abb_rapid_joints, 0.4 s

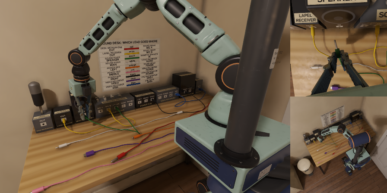R joints -29 44 18 88 -26 42 46, 490 384 89, 16 5 -99, 24 -97 -1, 14. Torso joints 316. Base. Camera -237 444 437, 82 -43 -36, -47 -88 -2
MoveAbsJ [-29.2,44.4,18.4,88.4,-25.6,42.4,45.6], vmax, fine, tool0;
g_MoveTo 13.7;
Set_torso [315.9];
Set_base [0.0,0.0,0.0];

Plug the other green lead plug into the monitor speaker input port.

MoveAbsJ [-31.5,49.3,15.7,81.9,-26.1,44.6,57.1], vmax, fine, tool0;
g_MoveTo 0.0;
Set_torso [314.8];
